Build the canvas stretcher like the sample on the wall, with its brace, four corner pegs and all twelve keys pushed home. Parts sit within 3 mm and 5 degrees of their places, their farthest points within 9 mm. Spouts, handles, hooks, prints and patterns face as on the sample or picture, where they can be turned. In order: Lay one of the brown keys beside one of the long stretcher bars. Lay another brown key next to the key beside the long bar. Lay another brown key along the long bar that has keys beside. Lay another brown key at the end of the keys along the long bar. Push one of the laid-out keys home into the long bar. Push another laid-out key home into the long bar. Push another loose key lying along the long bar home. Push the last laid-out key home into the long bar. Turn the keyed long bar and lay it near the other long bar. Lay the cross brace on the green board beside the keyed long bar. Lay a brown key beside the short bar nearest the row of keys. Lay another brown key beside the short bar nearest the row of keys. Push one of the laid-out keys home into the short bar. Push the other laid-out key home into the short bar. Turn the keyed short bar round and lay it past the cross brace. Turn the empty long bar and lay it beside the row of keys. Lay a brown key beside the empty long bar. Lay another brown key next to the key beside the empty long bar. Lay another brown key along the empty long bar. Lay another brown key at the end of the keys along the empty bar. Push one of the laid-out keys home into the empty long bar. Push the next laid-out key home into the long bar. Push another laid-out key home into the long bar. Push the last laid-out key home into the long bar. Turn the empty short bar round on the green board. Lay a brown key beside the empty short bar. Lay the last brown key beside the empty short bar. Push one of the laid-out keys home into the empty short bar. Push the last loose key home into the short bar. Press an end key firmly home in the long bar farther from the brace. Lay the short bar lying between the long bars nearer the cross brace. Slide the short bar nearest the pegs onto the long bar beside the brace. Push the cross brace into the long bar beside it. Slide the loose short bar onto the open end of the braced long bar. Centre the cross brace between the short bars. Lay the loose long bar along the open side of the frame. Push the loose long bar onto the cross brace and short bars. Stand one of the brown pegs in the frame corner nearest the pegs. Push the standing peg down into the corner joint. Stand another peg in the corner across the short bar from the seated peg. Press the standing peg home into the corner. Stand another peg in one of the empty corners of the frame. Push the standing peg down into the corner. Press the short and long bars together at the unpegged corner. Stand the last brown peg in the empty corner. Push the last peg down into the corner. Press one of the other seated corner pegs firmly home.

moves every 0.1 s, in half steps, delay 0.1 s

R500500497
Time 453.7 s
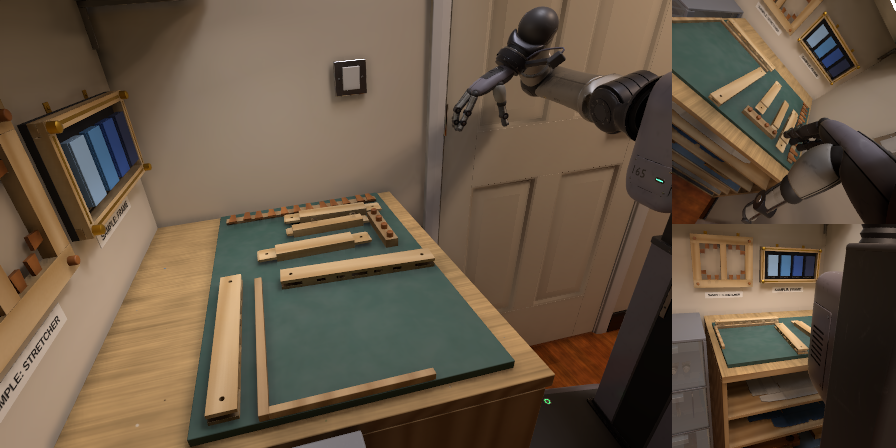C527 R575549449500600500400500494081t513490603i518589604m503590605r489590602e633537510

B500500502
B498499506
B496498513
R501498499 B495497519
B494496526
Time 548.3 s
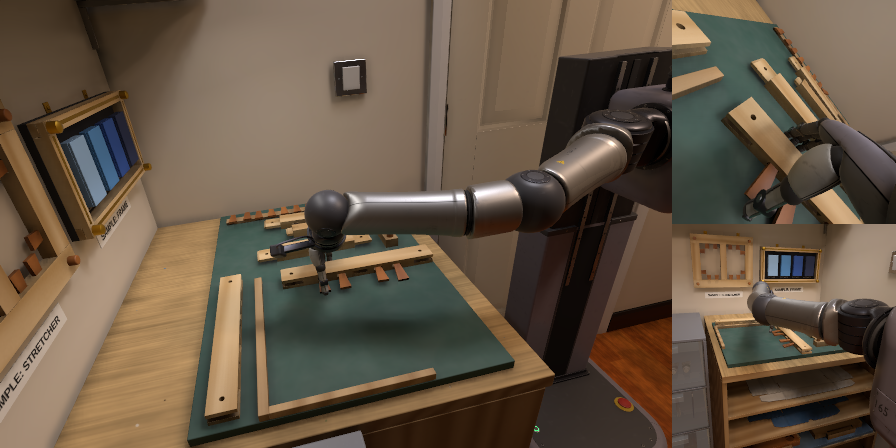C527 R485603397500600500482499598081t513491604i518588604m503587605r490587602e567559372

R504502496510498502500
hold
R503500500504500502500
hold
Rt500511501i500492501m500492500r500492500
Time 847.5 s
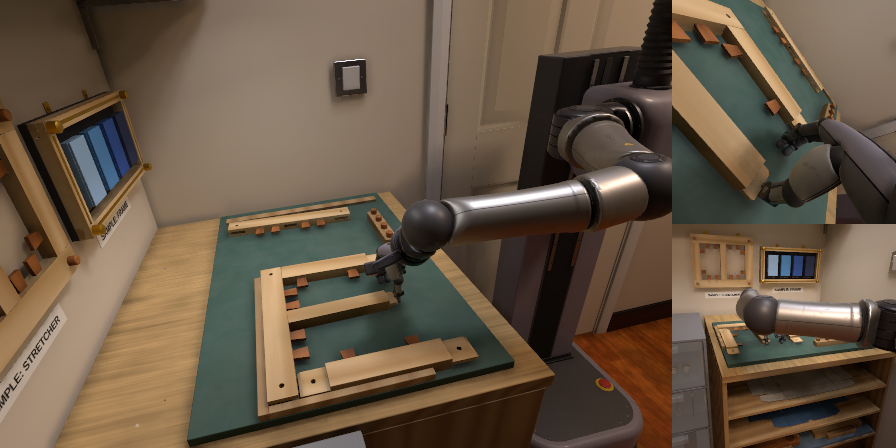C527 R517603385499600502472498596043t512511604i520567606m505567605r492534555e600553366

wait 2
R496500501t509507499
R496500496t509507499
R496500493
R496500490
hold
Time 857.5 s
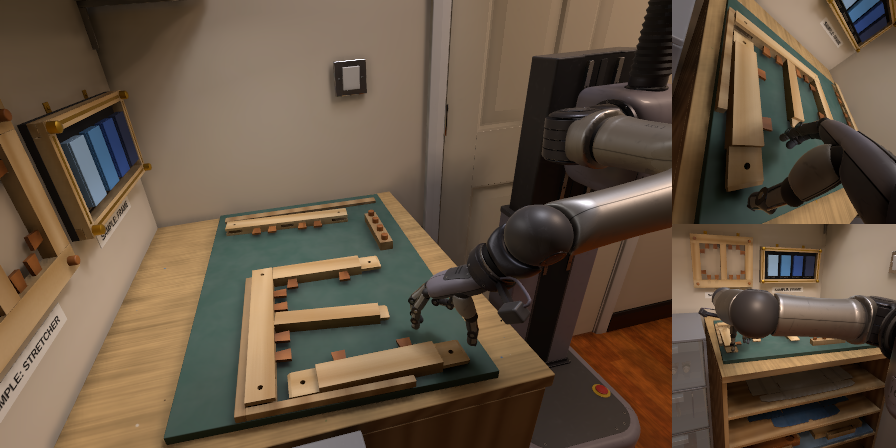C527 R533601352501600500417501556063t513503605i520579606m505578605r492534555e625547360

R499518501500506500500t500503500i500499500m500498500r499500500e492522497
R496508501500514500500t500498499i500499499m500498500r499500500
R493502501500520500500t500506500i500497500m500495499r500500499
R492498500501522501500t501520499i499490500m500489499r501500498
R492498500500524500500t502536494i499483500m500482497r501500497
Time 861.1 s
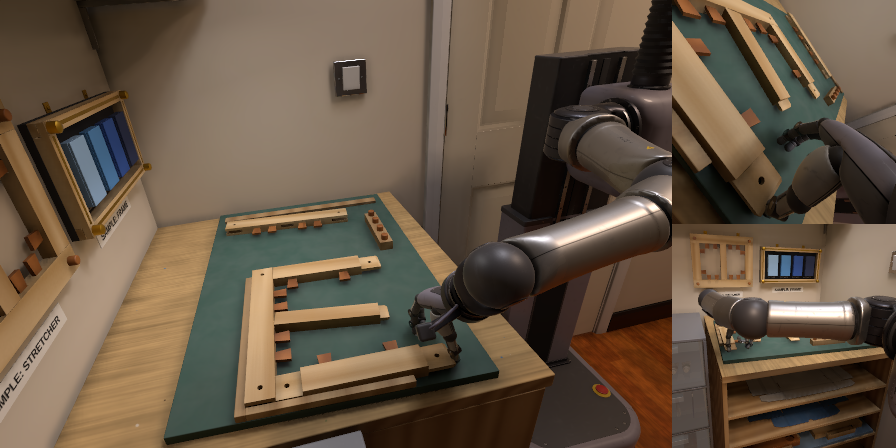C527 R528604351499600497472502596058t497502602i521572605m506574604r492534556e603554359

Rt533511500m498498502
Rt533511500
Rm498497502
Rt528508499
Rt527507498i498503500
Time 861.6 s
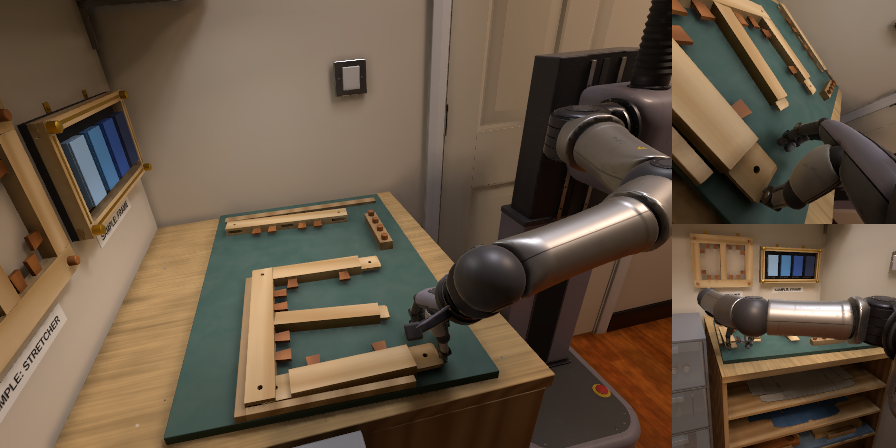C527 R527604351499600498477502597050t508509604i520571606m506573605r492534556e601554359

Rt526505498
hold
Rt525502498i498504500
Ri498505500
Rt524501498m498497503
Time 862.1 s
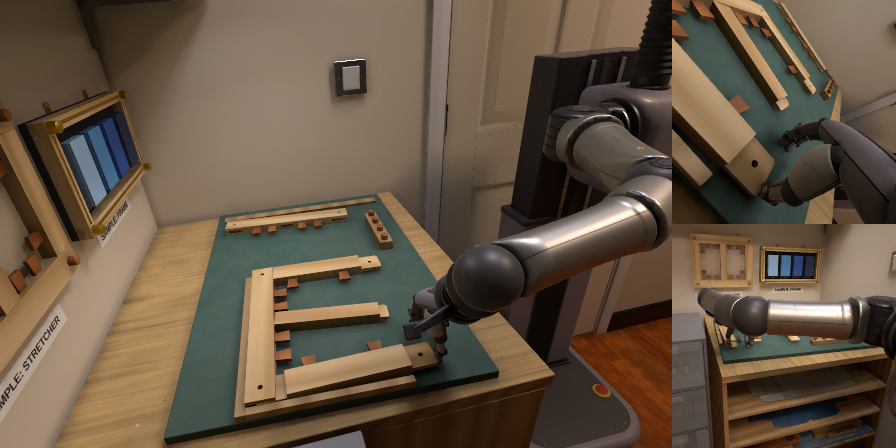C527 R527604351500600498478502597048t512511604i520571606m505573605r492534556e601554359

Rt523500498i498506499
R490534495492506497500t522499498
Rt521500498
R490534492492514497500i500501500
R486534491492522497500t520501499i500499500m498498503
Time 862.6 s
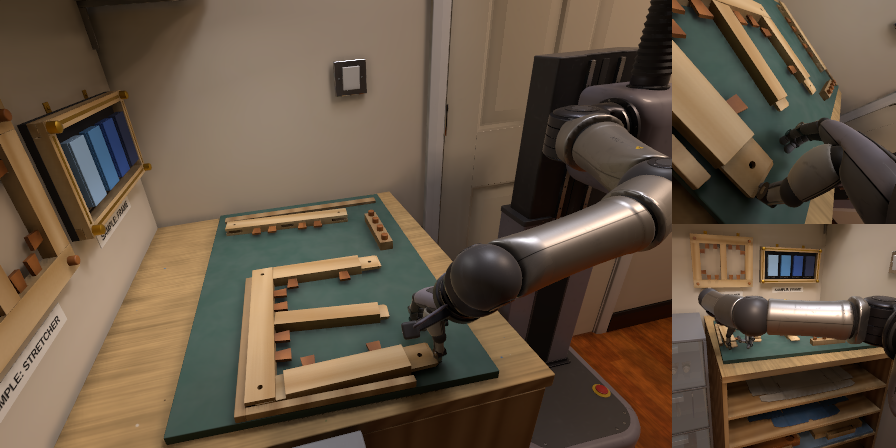C527 R527604352500600498478502598053t513508604i518576605m506571605r492534556e600554360

R485534492492530497500t520501499i501497500
R483534491492532500500t519502499i501496500
R485534489492526500500t520502499i501496501m497499503
Ri501496501
R488534489i501496501
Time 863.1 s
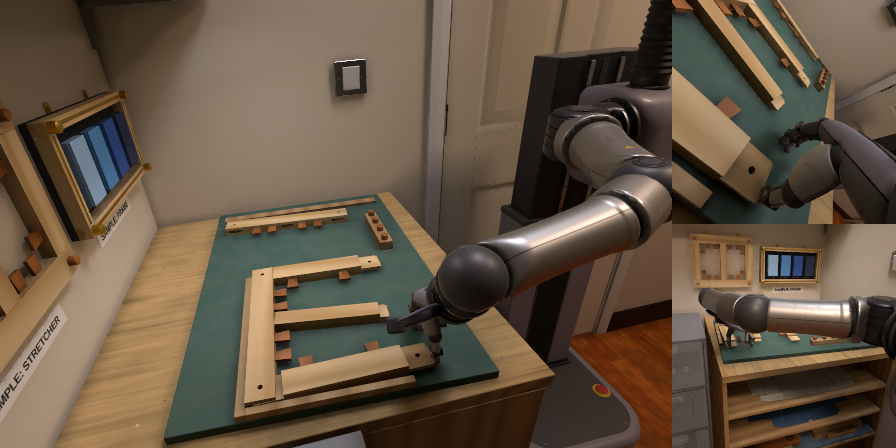C527 R526604352500600497492503600052t509508604i519574605m506571605r492534556e596554361

Ri500495500
Rm497499503
Ri500494500
hold
Ri500494501m497500504
Rt522500500
Rt522500499
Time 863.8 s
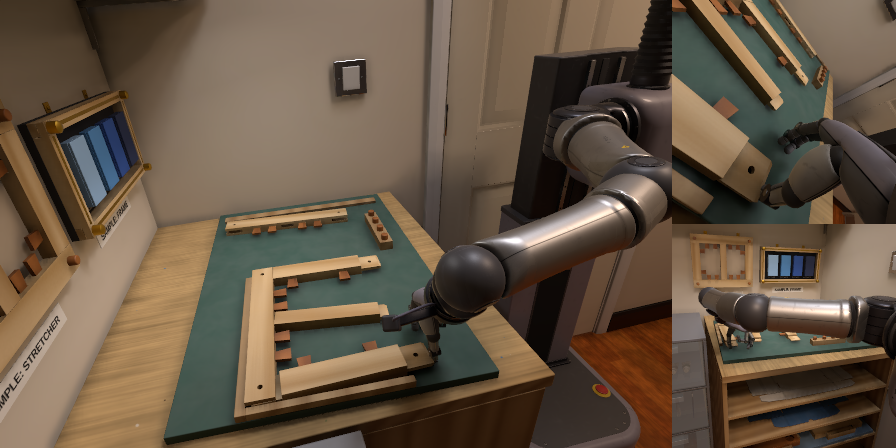C527 R526603352499600497494503600050t510509604i520572606m505570605r492534556e595554361

Rt522499499i501494500m498502503
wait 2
Rm498503503
Rt521498499
R488536489493508498500m499503503
R485536489493516498500
R482536489492524500500t521497499i499497499m499504503
R478536488492530500500t521496499
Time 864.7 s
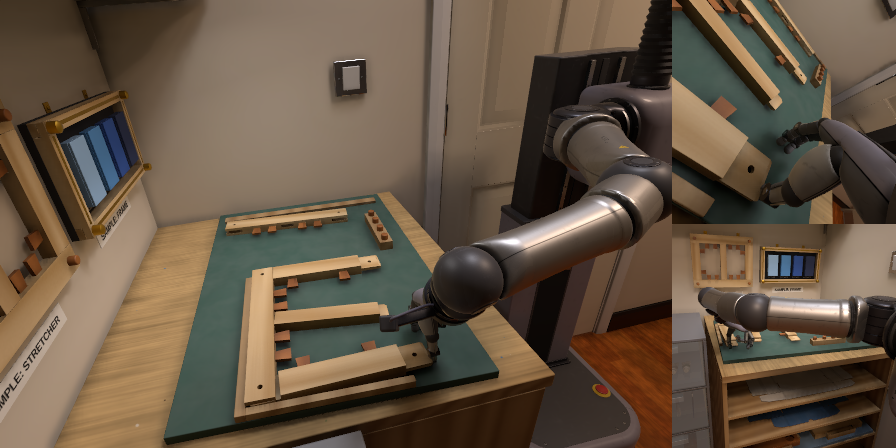C527 R526603352500600498497502600049t510509604i521571606m505571605r492534556e594554361

R475534487492532500500t522495499i499499500m498505503
R472534490492534500500t523494499i500502500
R474534492493530501500i500504500
R476534492493522501500t526493499i500505500
R479532492493510501500i500504501m498500504
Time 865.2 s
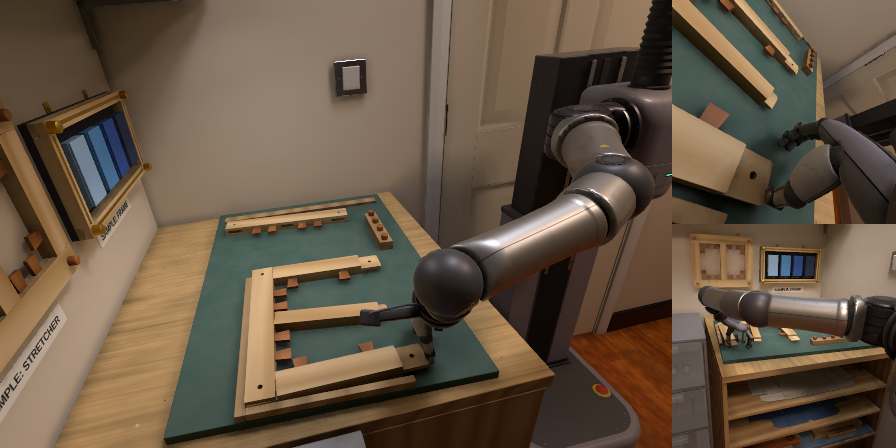C527 R525604351500600497514503599050t503510603i520571605m506575605r492534556e586554364

R483524493494498500500t530492500m497499504
R489518494496486501500t531492500m497497504
R493512495496480501500t532492499i500501500m498496503e533506486
R496506496499476501500t515496501i500502500m500500501
R499502496507476502500t508510500i500496500m501495499r500500499
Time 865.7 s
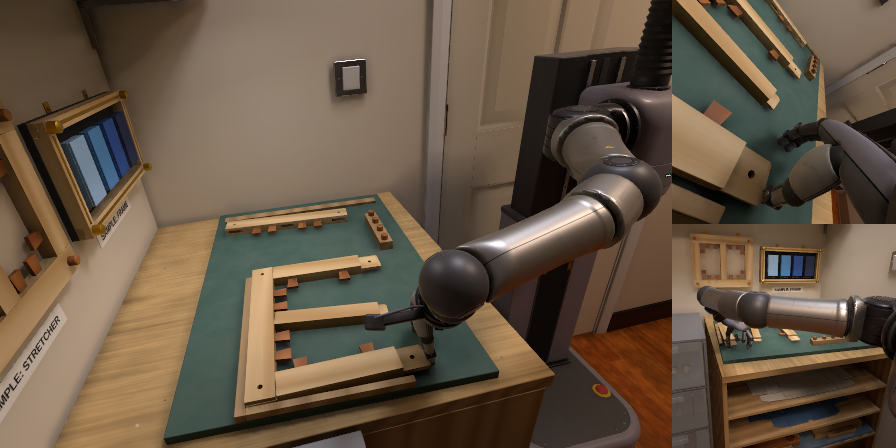C527 R525603351501600499503501600054t508507604i520573606m504575607r492534556e591554362

R499500496510478502500t506529495i499487499m501486497r500500497
R500498500t508544484i498477496m500477493
Rt504490501i500503500m500502500r500500501
Rt503471504
Rt502460505
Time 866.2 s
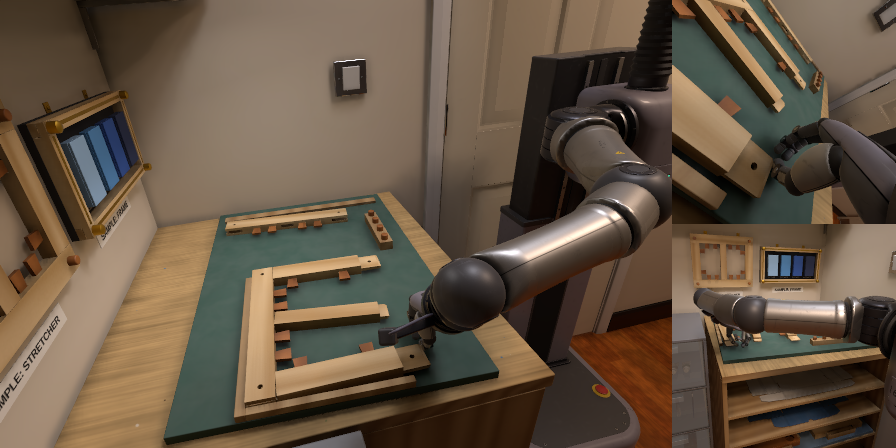C527 R525603350500600503493497600021t512529602i519563605m505563604r492534554e594555361

Rt504473499
Rt505483498
R500500500500498500500t506490499
R501500501500490500500t507496500
R504500502500482500500t508500500
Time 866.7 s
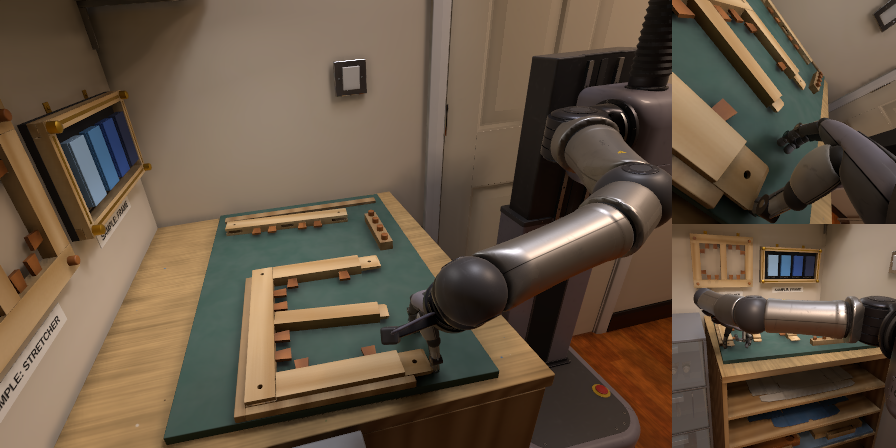C527 R525603350500600503491497600063t510496603i519571606m505571605r492534556e595555361

R504500502500484500500t507503500
R504498502t506505500
Rt504506501
R501498501500498500500t501504501i500499500m500499500
Rt499507501
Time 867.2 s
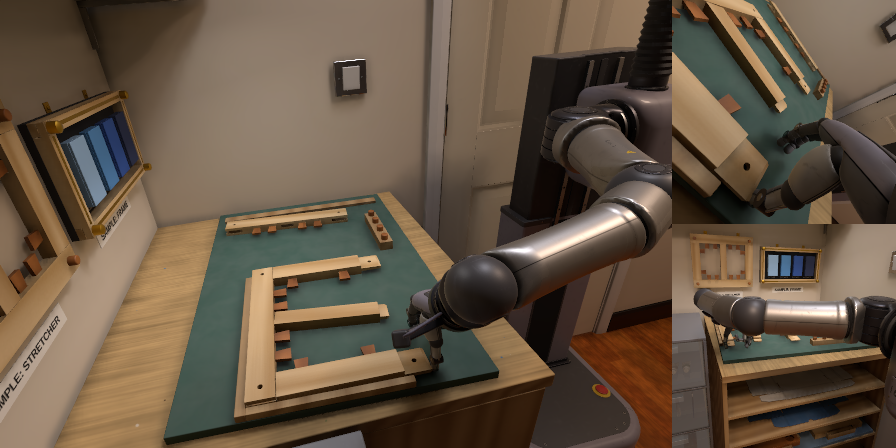C527 R526603350500600503483497599057t515501604i519571606m505571605r492534556e598555360

Rt498507501
Rt499504501m500498500
Rt500514499i500494499m500493499r500500498
Rt501524496i500488498m500488497
R503500503t500499500i500502500m500503500r500500501
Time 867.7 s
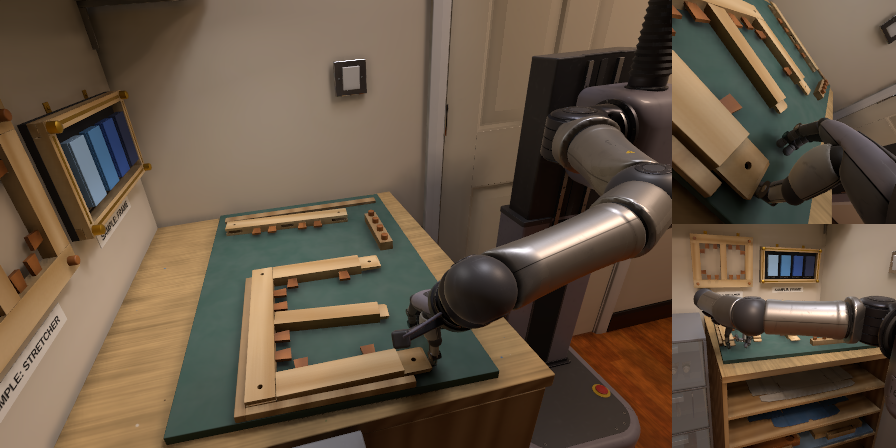C527 R525603350500600503483497599034t513518604i519564605m505563604r492534554e598555360

R501504504494500500500m500507501r500500501
R501508504487500498500t499487501r500500501
R501514504485500498500
R501520501487500498500t499495500
R501526501490500498500t500498500
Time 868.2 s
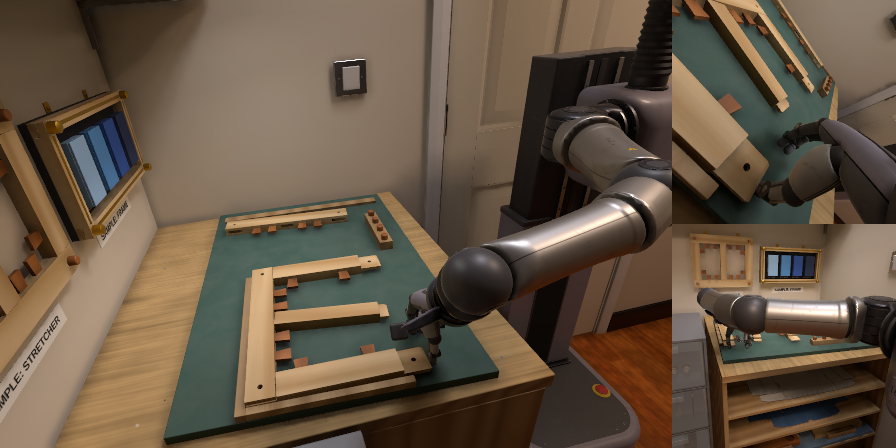C527 R525604351500600498483502599048t513509605i520570605m505570605r492534555e599554360

R501532499i501501500
R499534499494508497500m500502501
R496534496494518497500i500503501m500504502
R492534494496526496500
R489534494495528494500t500499500i500505501m500506502
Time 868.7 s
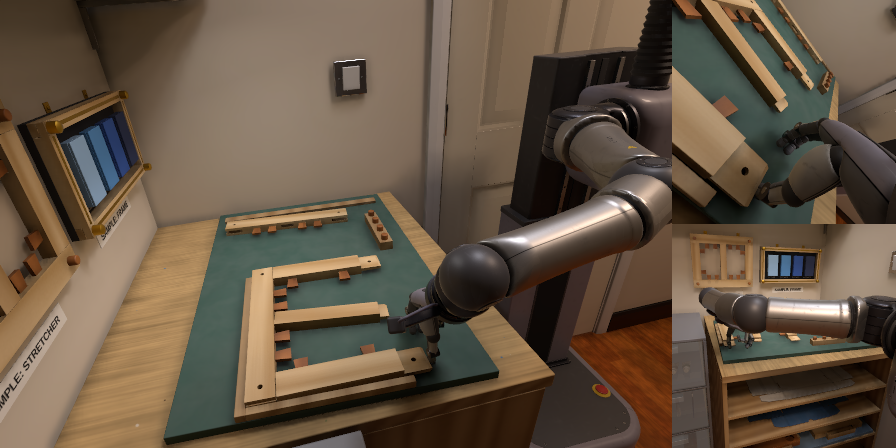C527 R525604351498600497490503599048t511508605i520568605m505569604r492534555e596553360

R488534492493528495500i500506501m500506502
R485534492493530495500t504497500i500508501m500507502
R483534493492530497500t506497500m500507502
R481534493492530497500t510495501i499510501m499508503
R481534493493530498500t513495501
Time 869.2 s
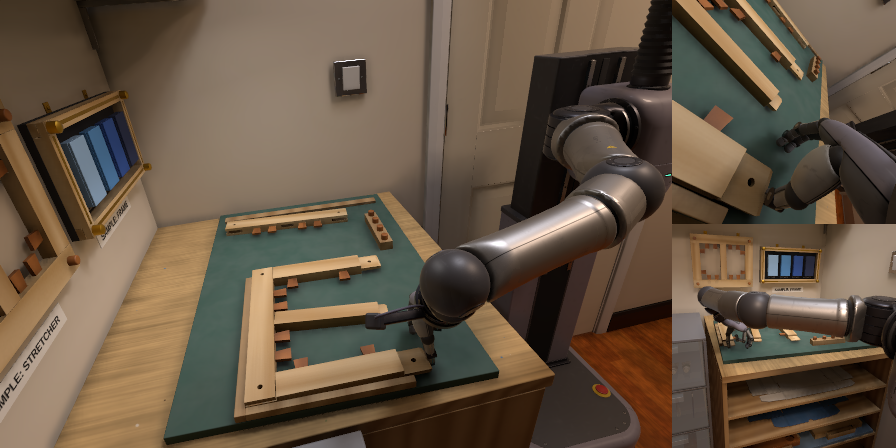C527 R524604351498600497507503600050t503509603i521569605m506572604r492534555e590553362

R479534495493528498500t517494501i499511500m499506502
R480534496493522498500t522493501m499505502
Rt526493501i498510499m499503502
R485530498492504500500t529492501m499501502
R487524498493494498500t525494502i498503500m499499502
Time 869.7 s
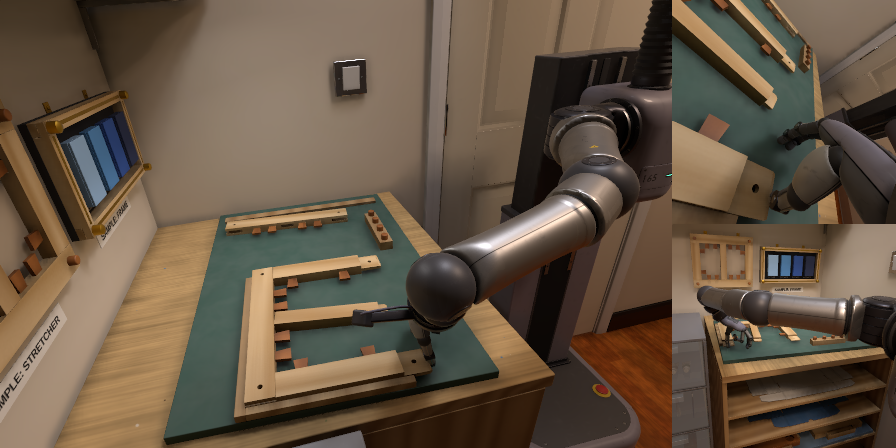C527 R524604350499600498518502598054t498509602i520576605m506576605r492534555e583554365

R490520498494486500500i499500500m499497502e525506488
R493514498494482500500t521496502i500498500m499497501e530506486
R496508498497480500500t514502502i501499500m500498501
R497504500499478501500t511510501i501495500m500495500r500500498
R500500500504476502500t510519498i500490500m500491499
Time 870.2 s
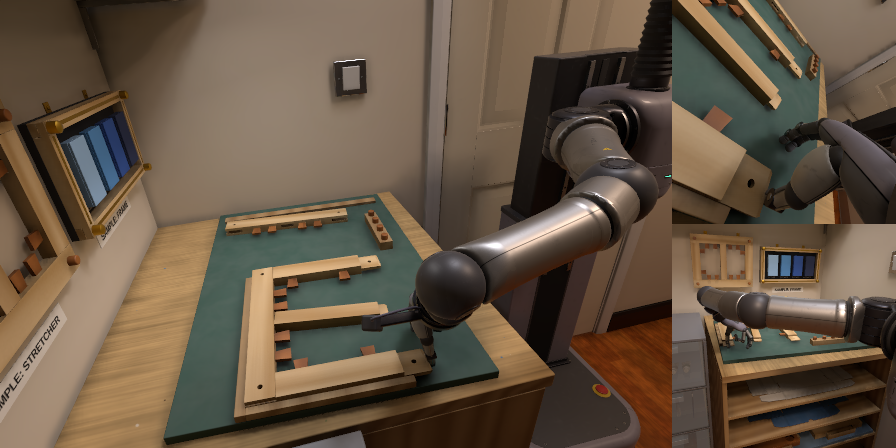C527 R524604350500600498504502600052t504511604i520575605m504574605r492534555e590554362

R503496500510476502500t509523497i500487500m501487499r500500497
R506496500508482500500t509490501i501498500m501501501r500500502
R504496502506490500500t508480502
Rt508476502i500505500m500506501
Rt508483500
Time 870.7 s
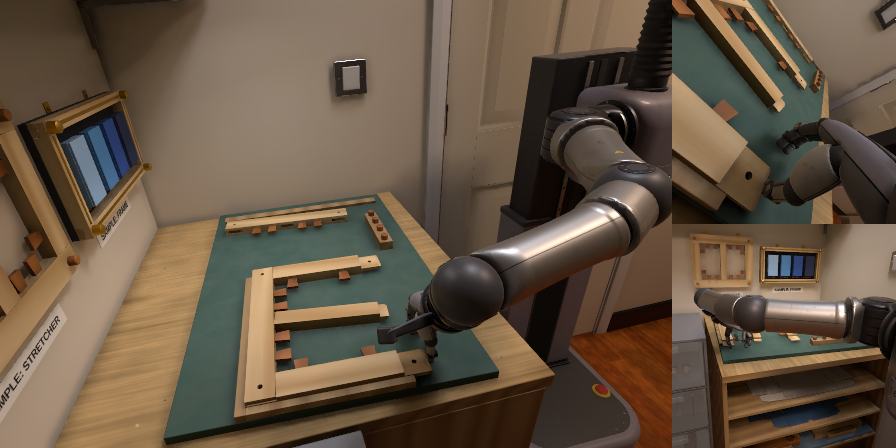C527 R525603350500600503493498600050t510508604i520570605m505571605r492534556e594555361

Rt508489499
hold
Rt508496500
R499498501501496501500t508497500
R501498501501486501500t509499500
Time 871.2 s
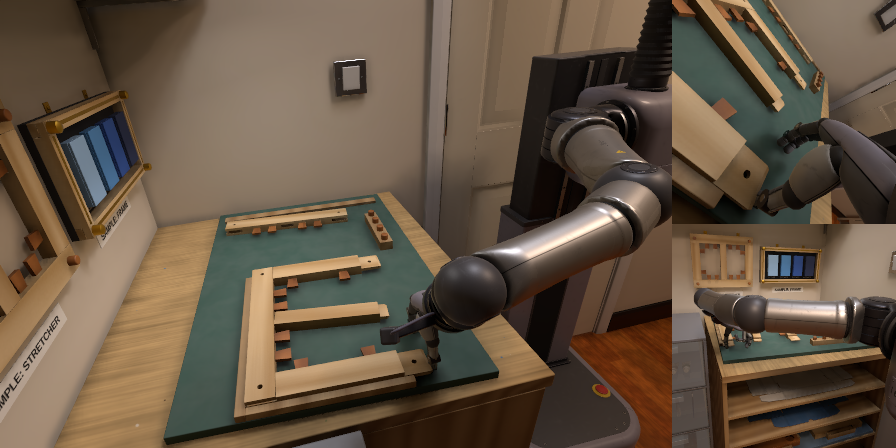C527 R525603350500600503492497600057t511502604i520571605m505571605r492534556e594555361

R504498502501480501500t504503500m500499500
Rt501505500
R503500503497492500500i500498500m500498500
R501506504490498498500t500514500i500493500m500493499r500500498
R501510504485500498500t499503500i501500500m500500499r500500499
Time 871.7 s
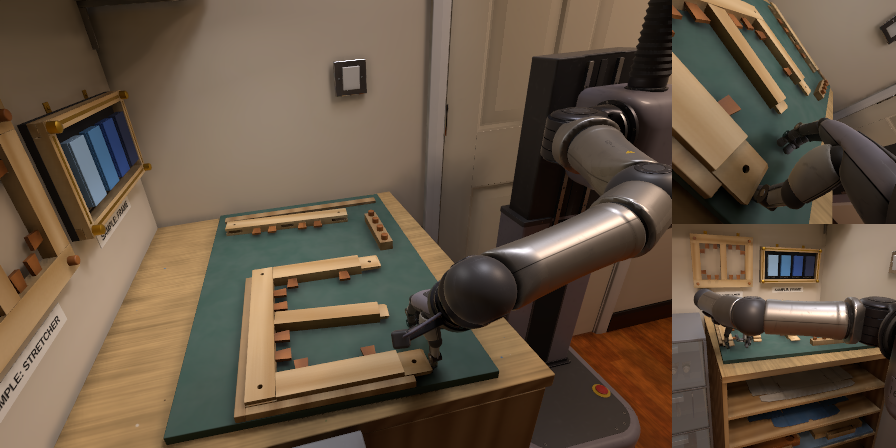C527 R525604350500600502483498599048t513508604i520568605m505568605r492534555e598554360

R501516504486500499500i500502500m500502500r500499500
R501522504490500498500i500504500r500500501
R500530503492500497500i500505500
R499532501494506497500i500506500m500504501
R496532498494516497500i500508501
